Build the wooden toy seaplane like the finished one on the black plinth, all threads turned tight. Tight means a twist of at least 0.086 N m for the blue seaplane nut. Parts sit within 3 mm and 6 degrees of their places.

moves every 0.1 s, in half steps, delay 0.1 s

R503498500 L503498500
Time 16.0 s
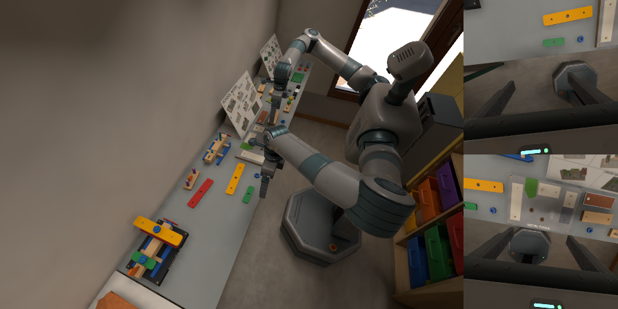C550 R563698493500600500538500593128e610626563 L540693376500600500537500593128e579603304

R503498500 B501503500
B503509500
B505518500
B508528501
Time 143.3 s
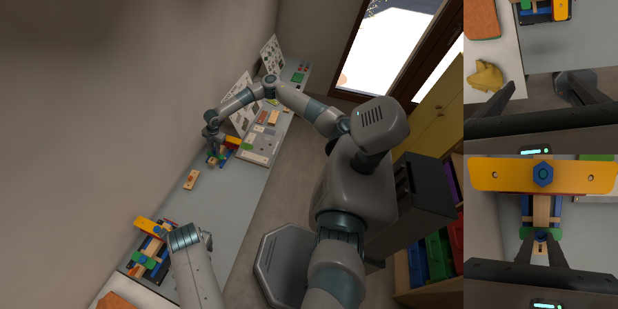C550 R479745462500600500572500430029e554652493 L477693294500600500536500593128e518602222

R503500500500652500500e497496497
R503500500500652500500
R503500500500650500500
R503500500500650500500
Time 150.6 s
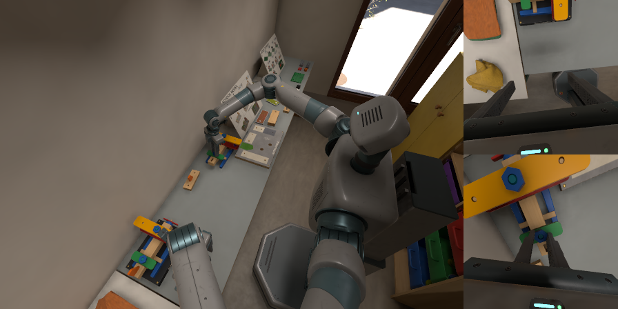C550 R479745462500600500540500409029e554652494 L478693294500600500536500593128e518603222

R503498500500652500500e492492494
R503498500500652500500
R503498500500650500500
R503498500500650500500
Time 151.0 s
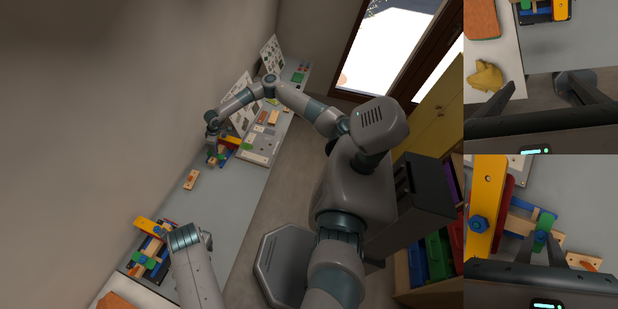C550 R479745462500600500457500410029e554651493 L478693294500600500536500593128e518603222

R503498500500650500500
R503498500500650500500
R503498500500650500500e492492494
R503498500500652500500
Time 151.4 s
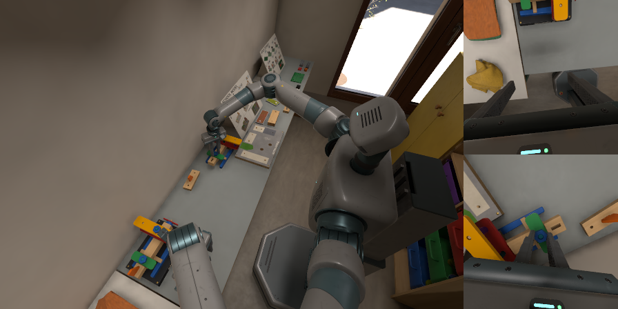C550 R479746462500600500404500472029e554651493 L477693294500600500536500593128e518603222

R503498500500652500500
R503498500500630500500
R503498500500584500500
R503498500500542500500
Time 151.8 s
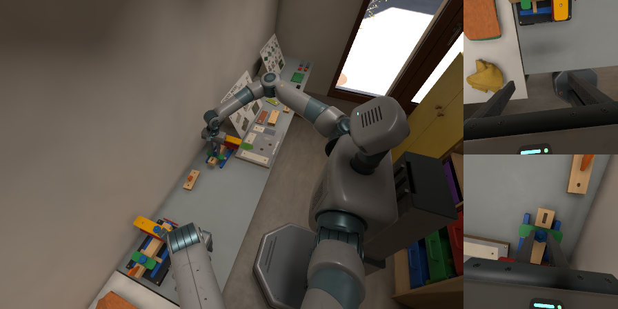C550 R479746462500600500413500549029e553649493 L478693294500600500536500593128e518603222

hold
hold
hold
R503498500500500500512
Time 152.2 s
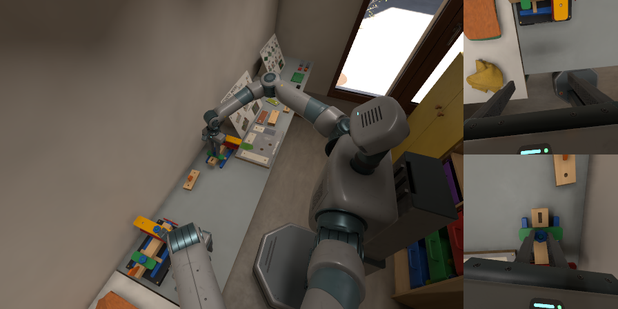C550 R479746462500600500419500559029e553649493 L478693294500600500536500593128e518603222

hold
hold
hold
R501498502500496500500
R501498502500468500500
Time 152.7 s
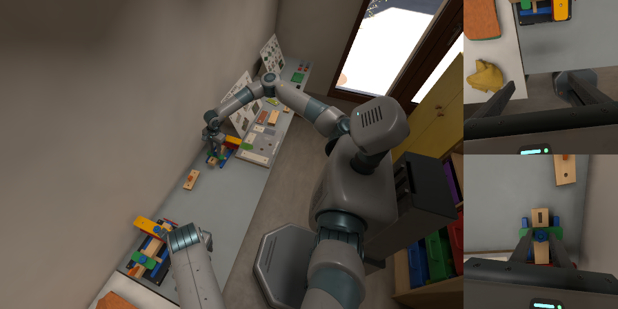C550 R479746462500600500419500558041e553649493 L478693294500600500536500593128e518603222

R502498499500432500500
R502498499498396501500
R503498500498372501500e496506498
R503498500500358500500
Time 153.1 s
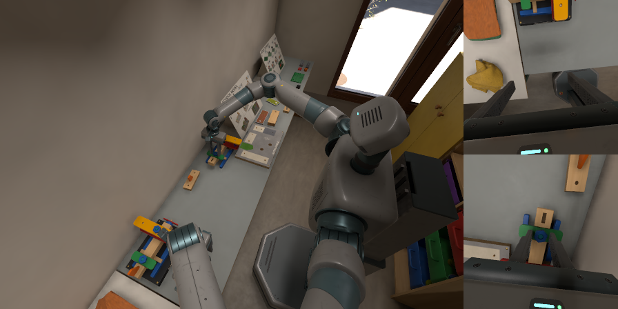C550 R479745462500600500403500523041e553650493 L477693294500600500536500593128e518603222

R503500500500352500500
R503498500500350500500
R501500502500350500500
R501498502500350500500e499506498
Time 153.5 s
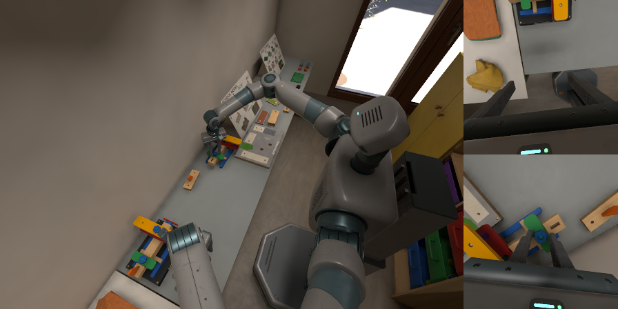C550 R479746462500600500417500444041e553651493 L477693294500600500536500593128e518603222

R503498500500350500500
R503498500500350500500
R503498500498348501500
R503498500498348501500e496506498
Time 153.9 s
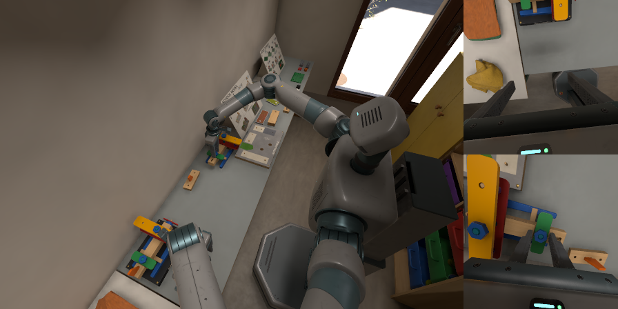C550 R479746462500600501488501401041e554652493 L478693294500600500536500593128e518603222

R501498502500350500500
R501498502500350500500
R503498500500350500500
R503498500500350500500
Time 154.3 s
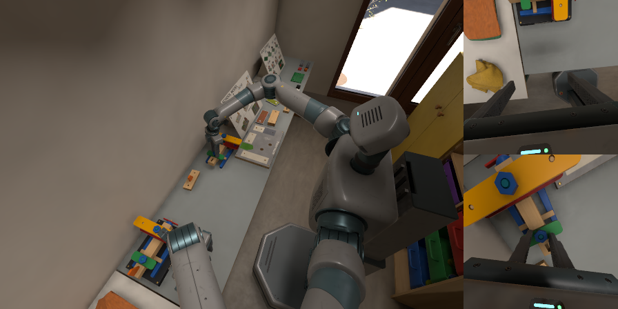C550 R479746462500600500567500426041e554653494 L478693294500600500536500593128e518603222

R503498500500350500500e499506498
R503500500500350500500
R503500500500348500500
R502500499500348500500
